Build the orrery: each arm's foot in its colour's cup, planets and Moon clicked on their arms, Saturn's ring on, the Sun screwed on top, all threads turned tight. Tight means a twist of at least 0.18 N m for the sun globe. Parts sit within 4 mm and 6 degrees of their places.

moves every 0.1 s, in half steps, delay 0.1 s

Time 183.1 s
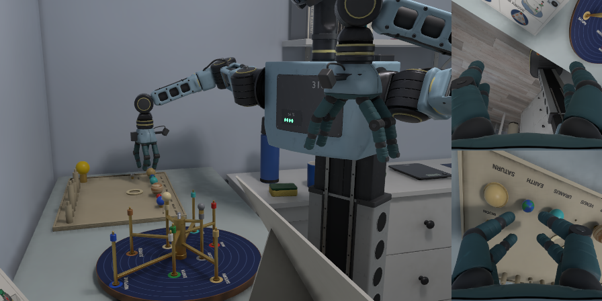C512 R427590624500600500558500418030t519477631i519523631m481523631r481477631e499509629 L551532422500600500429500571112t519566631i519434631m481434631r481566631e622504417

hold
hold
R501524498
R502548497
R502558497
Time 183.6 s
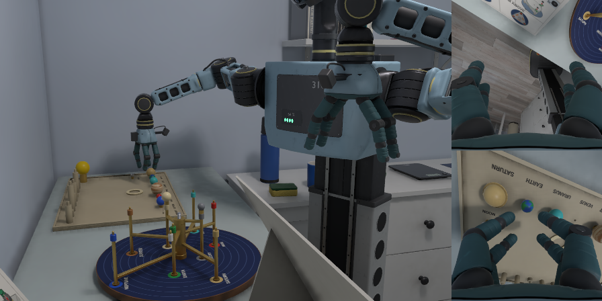C512 R427590624500600500558500418030t519477631i519523631m481523631r481477631e499509629 L551532422500600500429500571112t519566631i519434631m481434631r481566631e622504417

R503552500
R503538500
R502524501
R503512500
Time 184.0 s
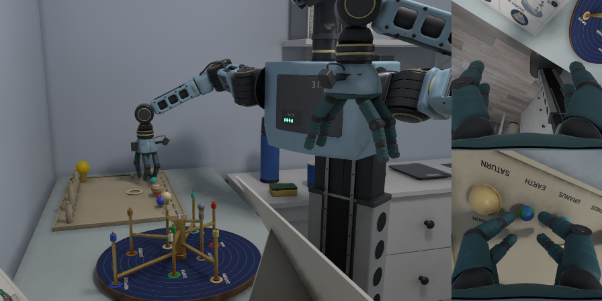C512 R427599623500600500558500418030t519477631i519523631m481523631r481477631e496511629 L550532422500600500429500570112t519566631i519434631m481434631r481566631e622504417

hold
hold
hold
Rt500505500i500495500m500495500r500505500
hold
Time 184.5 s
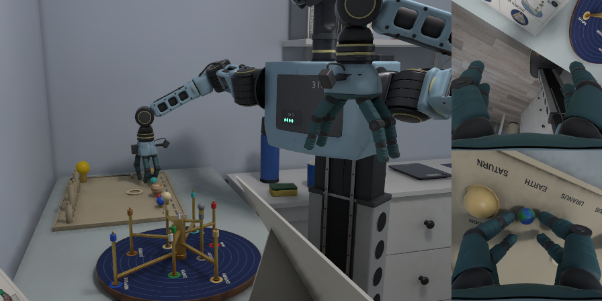C512 R427601623500600500558500418030t519477631i519523631m481523631r481477631e495512629 L551532422500600500429500570112t519566631i519434631m481434631r481566631e622504417

Rt500505500i500495500m500495500r500505500
Rt500505500i500495500m500495500r500505500
Rt500505500i500495500m500495500r500505500
Rt500499500i500499500m500495500r500505500
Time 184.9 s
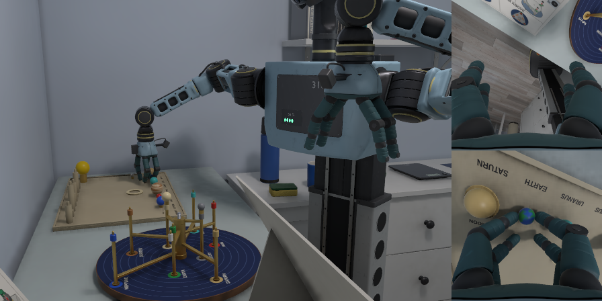C512 R427601623500600500558500418020t519482631i519518631m481518631r481482631e495512629 L551532422500600500429500571112t519566631i519434631m481434631r481566631e622504417

Rt500499500m500495500r500505500
Ri500500499m500495500r500505500
Rm500495500r500505500
Rm500495500r500505500
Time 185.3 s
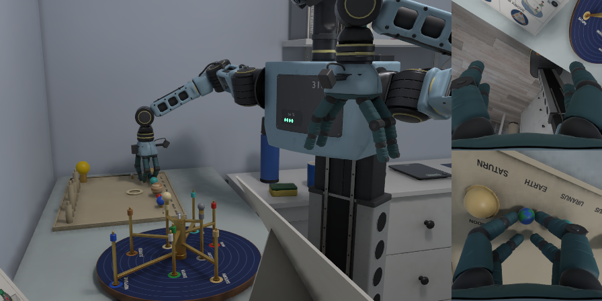C512 R427601623500600500558500418020t519482631i519518631m481512631r481488631e495512629 L551532422500600500429500571112t519566631i519434631m481434631r481566631e622504417

Rm500495500r500505500
Rm500495500r500505500
Rt500503499i500497499m500497499r500503499
Rt500508498i500490497m500492496r500509496
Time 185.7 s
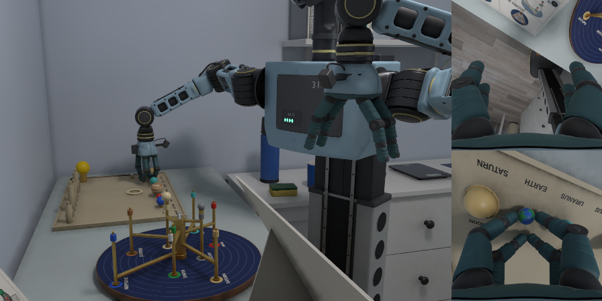C512 R427601623500600500558500418021t519482631i519518631m481507631r481493631e495512629 L551532422500600500429500571112t519566631i519434631m481434631r481566631e622504417

Rt500511496i500484494m500486492r500514492
Rt500511496i500483494m500485492r500515492
R503496500r500515492
R503486500
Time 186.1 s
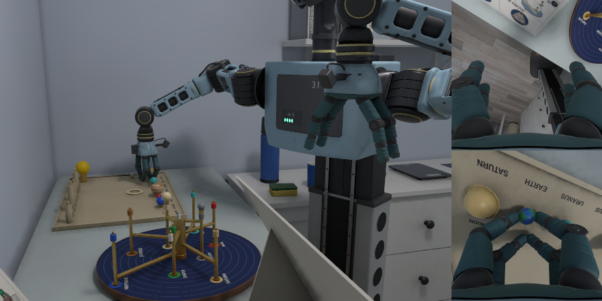C512 R427601623500600500558500418016t519484631i519517631m481506630r481495630e495512629 L551532422500600500429500570112t519566631i519434631m481434631r481566631e622504417

R503468500
R502430501
R502392501
R503362500
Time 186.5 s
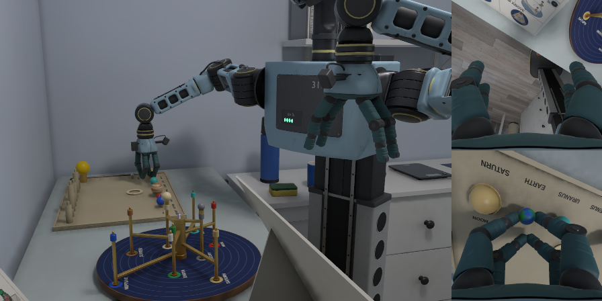C512 R427597623500600500558500418016t519484631i519516631m481506630r481495630e497510629 L550532422500600500429500570112t519566631i519434631m481434631r481566631e622504417

R505348494e532472504
R504362471500496500500e522476501
R506386442500492500500e510486500
R509428402498486499500e492492497
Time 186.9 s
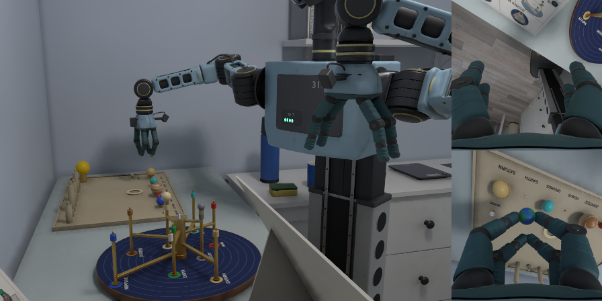C512 R427574622499600500558500419016t519484631i519516631m481506630r481495630e502506630 L551532422500600500429500571112t519566631i519434631m481434631r481566631e622504416

R511460368500482497500
R516484345498478499500
R519494334500476500500
R523498330500476500500
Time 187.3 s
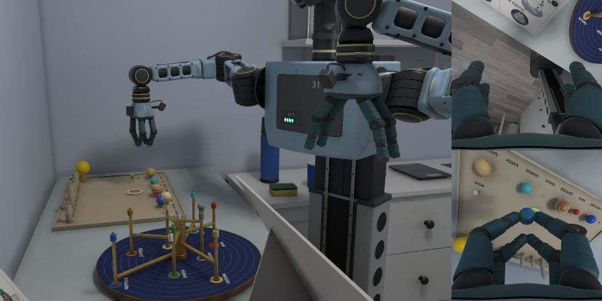C512 R428565604500600500565500424016t519484631i519516631m481506630r481495630e500504629 L551532422500600500429500570112t519566631i519434631m481434631r481566631e622504417

R526500329498476499500
R530500330498476499500
R532500331497476500500
R534500331497476500500
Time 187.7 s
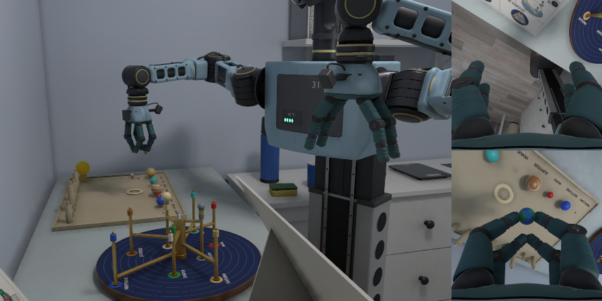C512 R431565576500600501575501433016t519484631i519516631m481506630r481495630e489505626 L551532422500600500429500571112t519566631i519434631m481434631r481566631e622504417

R536500332497476500500
R540500333498474499500
R543500332498474499500
R545500334498476499500
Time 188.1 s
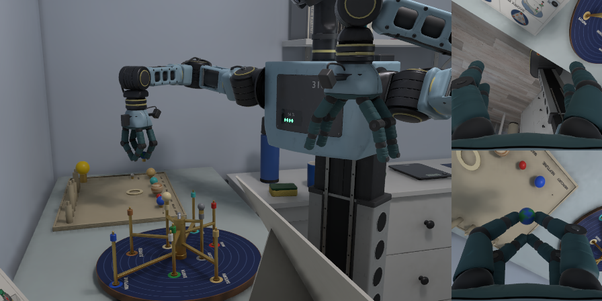C512 R436565549500600501583501444016t519484631i519516631m481506630r481495630e472511616 L551532422500600500429500571112t519566631i519434631m481434631r481566631e622504417

R546498335497476500500
R551498336497476500500e417550360
R552498337497476500500e431540348
R557498338497476500500
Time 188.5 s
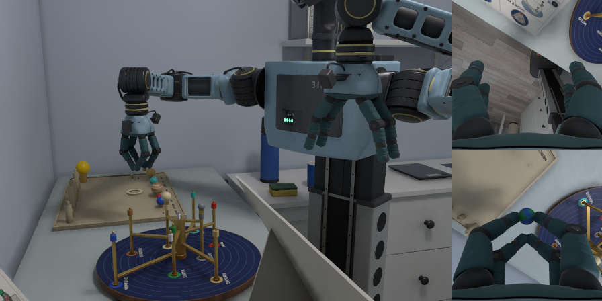C512 R442565522500600501590500456016t519484631i519516631m481506630r481495630e455521596 L551532422500600500429500571112t519566631i519434631m481434631r481566631e622504417

R558498339497476500500
R560498340497476500500
R562500341497476500500
R566500342497476500500
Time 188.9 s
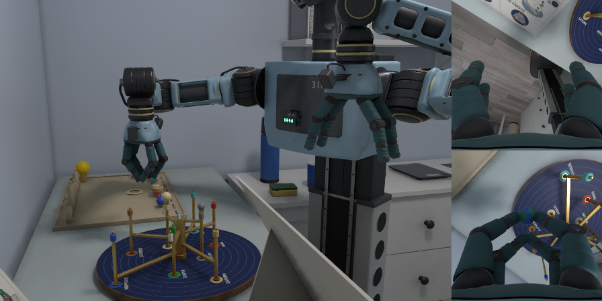C512 R451565496500600501595500469016t519484631i519516631m481506630r481495630e448526570 L551532422500600500429500571112t519566631i519434631m481434631r481566631e622504417

R568500343499476502500i500483493
R571500346499476502500e539488344
R571500348497476500500e554486348
R568500359497476500500e563482362
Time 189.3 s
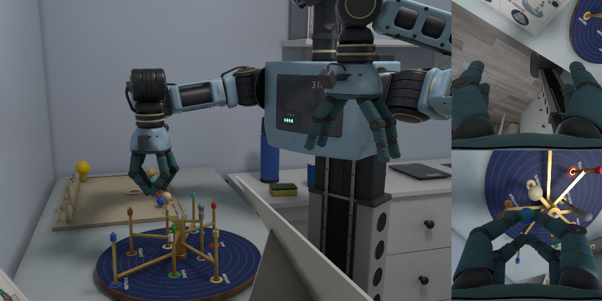C512 R461565470501600501598500482016t519484631i519516631m481506630r481495630e450526543 L551532422500600500429500571112t519566631i519434631m481434631r481566631e622504417

R561502376497480500500
R547508408496484502500
R531514438496490502500
R516514469
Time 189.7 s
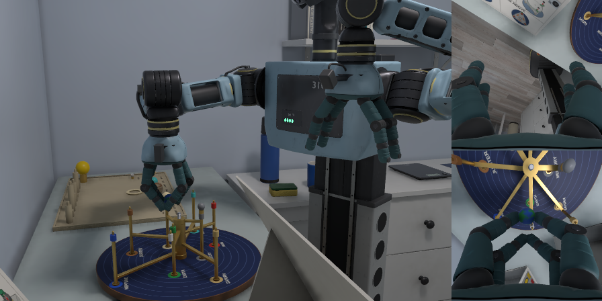C512 R471566448501600501600499493016t519484631i519516631m481506630r481495630e460524523 L551533422500600500429500571112t519566631i519434631m481434631r481566631e622504417

hold
hold
R499500502
hold
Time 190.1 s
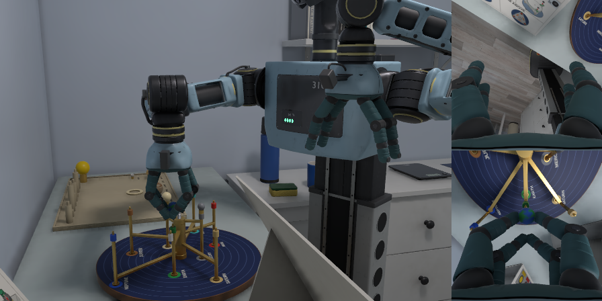C512 R473567444500600500600500496016t519484631i519516631m481506630r481495630e463524519 L551532422500600500429500571112t519566631i519434631m481434631r481566631e622504417

hold
R500502503
R499508504
R499512504
R499514504
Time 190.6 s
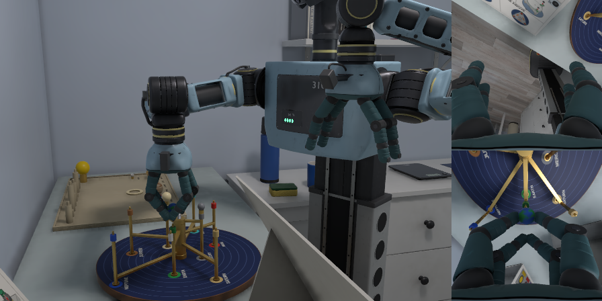C512 R473568444500600500600500496016t519484631i519516631m481506630r481495630e463524519 L551532422500600500429500570112t519566631i519434631m481434631r481566631e622504417

R500512503
R500510503
R500510503
R500510503
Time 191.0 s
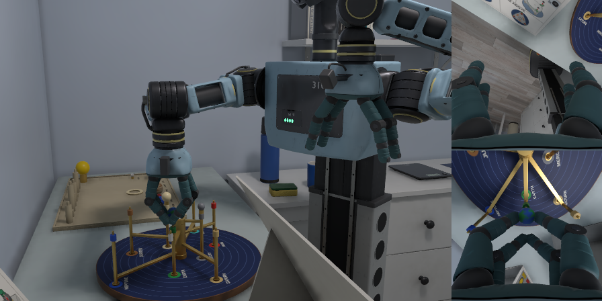C512 R473570444500600500600500496016t519484631i519516631m481506630r481495630e463525519 L551532422500600500429500571112t519566631i519434631m481434631r481566631e622504417

R499508504
R499508504
hold
hold
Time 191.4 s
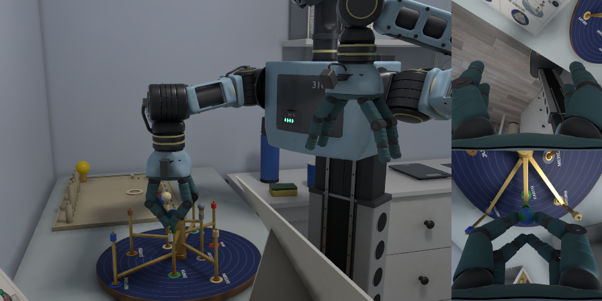C512 R473571444500600500600500496015t519485630i519516630m481506630r481495630e463526520 L551532422500600500429500570112t519566631i519434631m481434631r481566631e622504417

hold
R499496504
R499488504
R500480503
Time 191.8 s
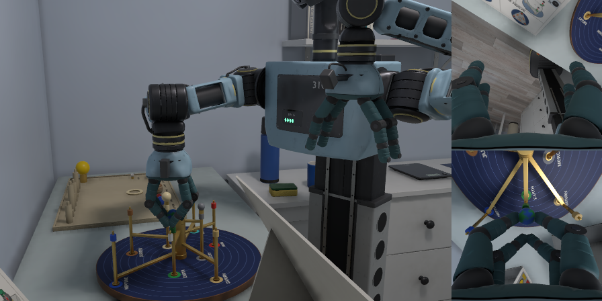C512 R473571444500600500600500496016t519484630i519516630m481506630r481495630e463526519 L551533422500600500429500570112t519566631i519434631m481434631r481566631e622504417

R500476503
R502480504
hold
R500494503
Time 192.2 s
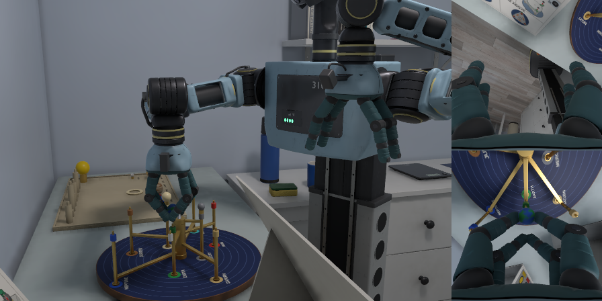C512 R473568444500600500600500496016t519484630i519516630m481506630r481495630e463525519 L551532422500600500429500571112t519566631i519434631m481434631r481566631e622504417

hold
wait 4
R498498506
hold
hold
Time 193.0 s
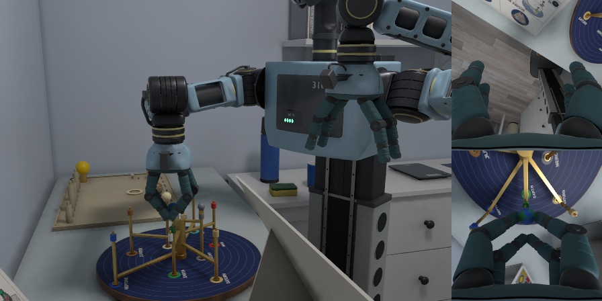C512 R473568444500600500600500496016t519484630i519516630m481506630r481495630e463524519 L551532422500600500429500571112t519566631i519434631m481434631r481566631e622504417

R501500506
hold
hold
hold
R499506504
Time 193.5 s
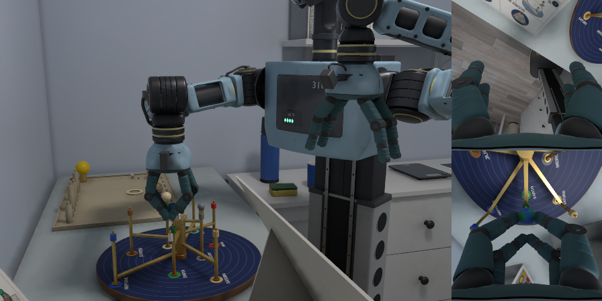C512 R473568444500600500600500496016t519484630i519516630m481506630r481495630e463525520 L551532422500600500429500571112t519566631i519434631m481434631r481566631e622504417

R499512504
R499514504
R499514504
R500512503
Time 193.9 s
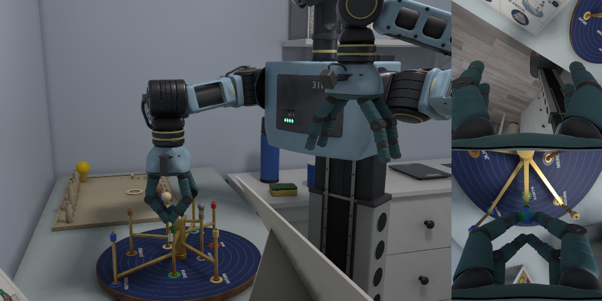C512 R473570444500600500600500496016t519484630i519516630m481506630r481495630e463525520 L551532422500600500429500570112t519566631i519434631m481434631r481566631e622504417

R500510503
R500508503
R500508503
hold
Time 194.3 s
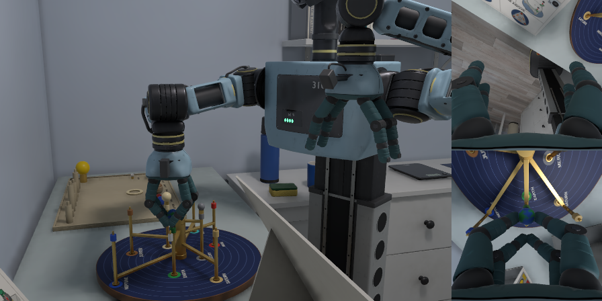C512 R473571444500600500600500496016t519484630i519516630m481506630r481495630e463526520 L551532422500600500429500571112t519566631i519434631m481434631r481566631e622504417

hold
hold
hold
Rt500505499i500491497m500493497r500507497
Rt500501500i500501500m500501500r500501500
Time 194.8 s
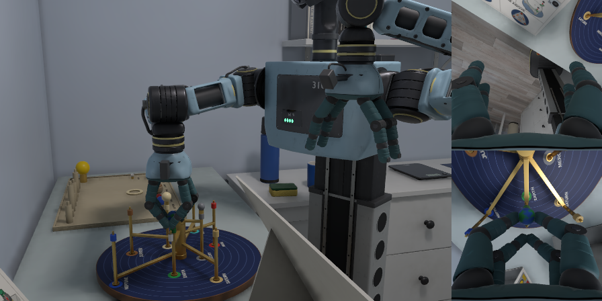C512 R473572444500600500600500496016t519484630i519516630m481506630r481495630e463527520 L551532422500600500429500571112t519566631i519434631m481434631r481566631e622504417

Rt500498500i500502500m500502500r500498500
Rt500496500i500504500m500504500r500496500
Rt500492500i500507500m500513500r500486500
Rt500492500i500507500m500513500r500486500
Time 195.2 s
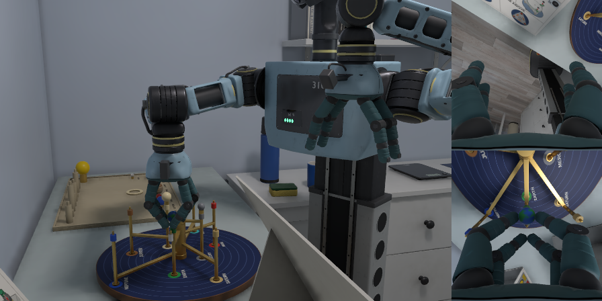C512 R473572444500600500600500496022t519481631i519519631m481509631r481492631e463527520 L551532422500600500429500571112t519566631i519434631m481434631r481566631e622504417

Rt500498500i500503500m500511500r500488500
Ri500499500m500506500
R500492503
R500480503
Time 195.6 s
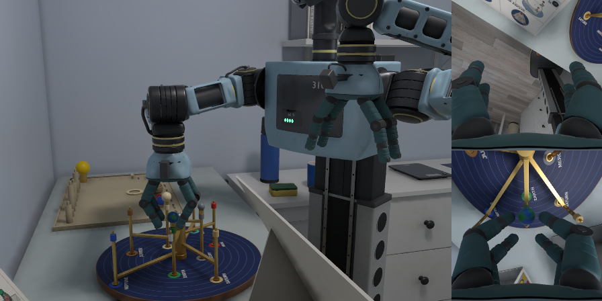C512 R473572444500600500600500496030t519477631i519523631m481521631r481479631e463527520 L551532422500600500429500571112t519566631i519434631m481434631r481566631e622504417

R499472504
R499470504
R501476506
hold
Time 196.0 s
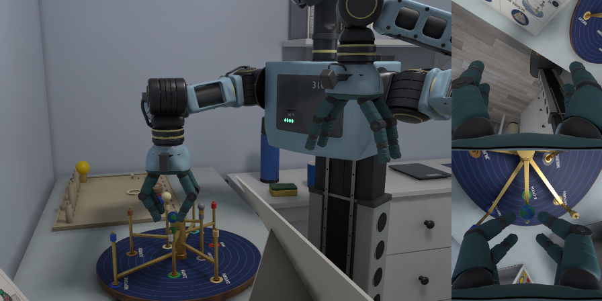C512 R473568444500600500600500496028t519478631i519522631m481522631r481478631e463525520 L551532422500600500429500571112t519566631i519434631m481434631r481566631e622504417

hold
hold
hold
Rt500505500i500496500m500495500r500505500
hold
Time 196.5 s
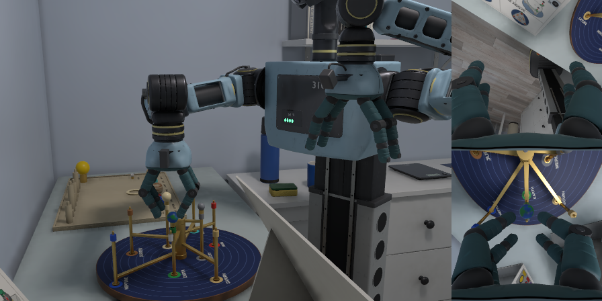C512 R473567445500600500600500496028t519478631i519522631m481522631r481478631e463525520 L551532422500600500429500571112t519566631i519434631m481434631r481566631e622504417

Rt500505500i500496500
Rt500505500i500496500m500495500r500505500
Rt500505500i500496500m500495500r500505500
Rt500505500i500496500r500505500
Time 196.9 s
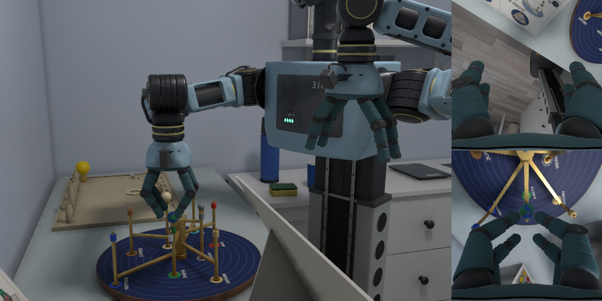C512 R473567445500600500600500496017t519484631i519517631m481516631r481484631e463525520 L551532422500600500429500571112t519566631i519434631m481434631r481566631e622504417

Rt500505500i500496500m500495500r500505500
Rt500505500i500496500m500495500r500505500
Rt500505500i500496500m500495500r500505500
Rt500505500i500496500m500495500r500505500
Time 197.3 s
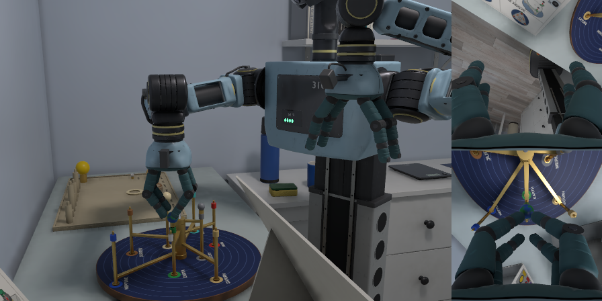C512 R473567445500600500600500496006t519491631i519513631m481511631r481489631e463525520 L551532422500600500429500571112t519566631i519434631m481434631r481566631e622504417

Rt500505500i500496500m500495500r500505500
Ri500496500m500495500r500504500
Rt500501500i500499500m500499500r500501500
R500504503t500508496i500488495m500487494r500513494
R500510503t500519489i500473484m500472482r500528482
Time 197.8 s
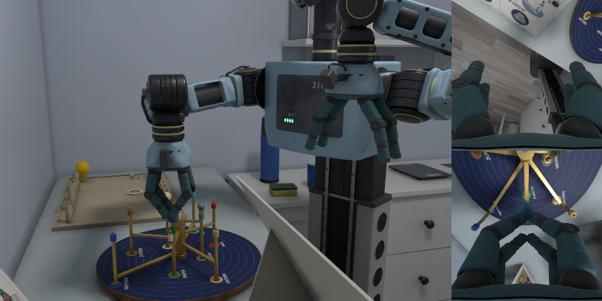C512 R473567445500600500600500496000t519495631i519510631m481507632r481493632e463525520 L551532422500600500429500571112t519566631i519434631m481434631r481566631e622504417

R500516503t500521486i500468479m500468477r500533477
R500518503t500514492i500478487m500477486r500523486
R500520503t500506497i500487494m500487493r500513493
R498522503t500502499i500493497m500493496r500507496
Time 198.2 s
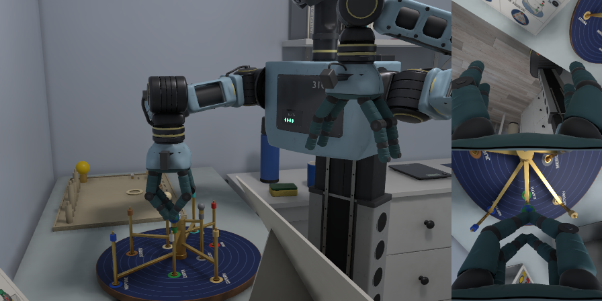C512 R473568445500600500600500496000t519498629i519508630m481505631r481495631e463525520 L551532422500600500429500571112t519566631i519434631m481434631r481566631e622504417

R498522503t500502500i500493497m500493497
R498522503
Ri500491497m500492497r500509497
hold
hold
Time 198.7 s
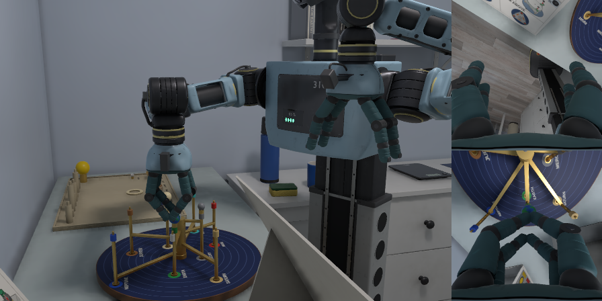C512 R473568445500600500600500496000t518499628i519510631m481506631r481494631e463525519 L551532422500600500429500570112t519566631i519434631m481434631r481566631e622504417

R499500502t500499501i500493497m500494497r500506497
R498478503t500489503i500502499m500504499r500495499
R493450512498502499500t500479503i500512500m500516500r500484500e491472506
R484428528498506499500t500478501i500516501m500519500r500480500
R466436559499512502500
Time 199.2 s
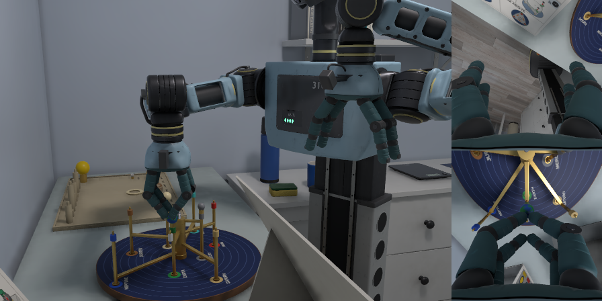C512 R472566445500600501600500495006t518490631i519512630m481510631r481490631e463524520 L551533421500600500429500571112t519566631i519434631m481434631r481566631e622504417

R448464589500520500500r500491500e446480579
R431496616500526500500e436494609
R423520632501532498500e437506630
R423530642501534498500e447516640
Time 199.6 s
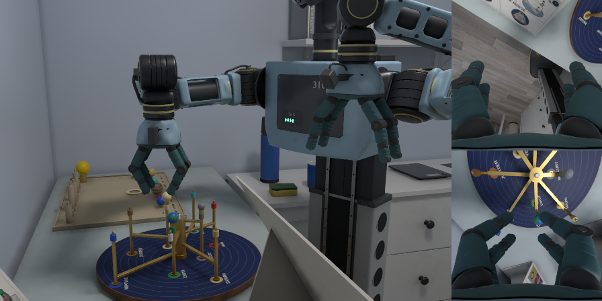C512 R465558456500600500599500486035t518474631i519525631m481525631r481475631e455520531 L551532422500600500429500571112t519566631i519434631m481434631r481566631e622504417

R427534648501534498500
R433534652503534500500
R436536655503534500500
R442536657503536500500
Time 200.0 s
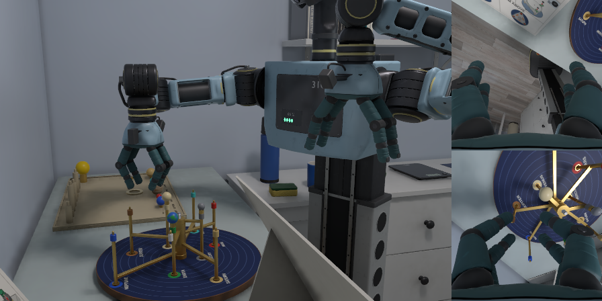C512 R453563479500600499595500468035t518474631i519525631m481526631r481474631e447523555 L551532422500600500429500571112t519566631i519434631m481434631r481566631e622504417

R447536658503536500500
R454536658503536500500
R460536660503536500500
R468536663501536498500
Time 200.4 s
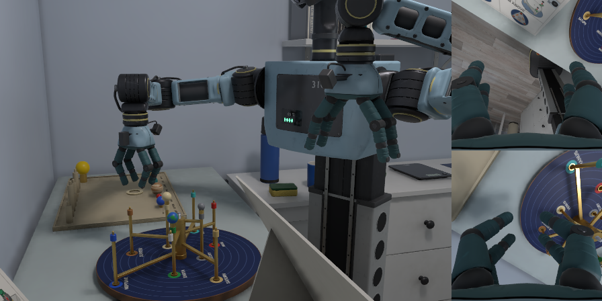C512 R445569504500600499587500450035t518474631i519525631m481526631r481474631e449524580 L551532422500600500429500570112t519566631i519434631m481434631r481566631e622504417

R473536662501534498500
R479536664503534500500
R485534664503534500500
R492534664502536501500
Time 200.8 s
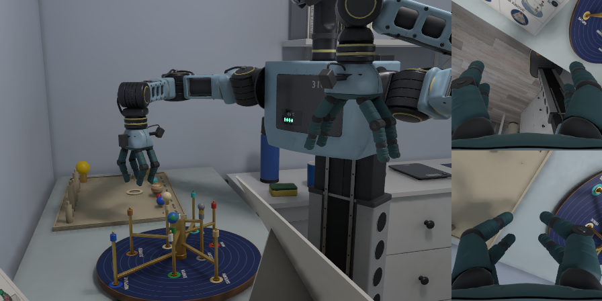C512 R440575530500600499575499434035t518474631i519525631m481526631r481474631e460518604 L551532422500600500429500570112t519566631i519434631m481434631r481566631e622504417

R498534663502536501500e609446592
R503532662502534501500
R510532660501534498500
R513530652501532498500
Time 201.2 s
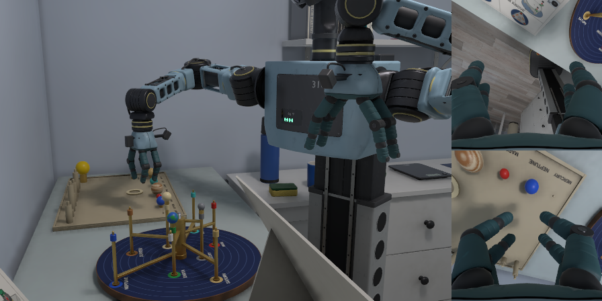C512 R439581557500600500561500421035t518474631i519525631m481526631r481474631e478509620 L551532422500600500429500570112t519566631i519434631m481434631r481566631e622504417

R516526639501528498500
R513520612502522501500
R512514584502518501500
R508508549
